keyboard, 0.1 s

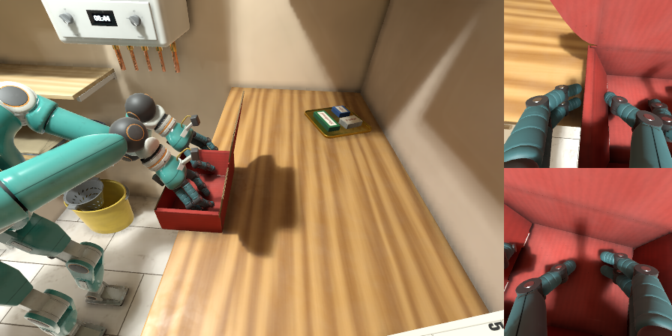R -115 469 408, 57 82 -1, 18 -13 -97, 35, tips 0 -27 145, 12 26 147, -12 26 146. L -113 456 546, 71 71 -3, -5 0 -100, 32, tips 0 32 146, 12 -17 147, -12 -17 147. Base. Camera 492, 1 66 75, 100 -1 0

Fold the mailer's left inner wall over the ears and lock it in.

R> z9 L> x17 index 0 1 0 middle 0 1 0
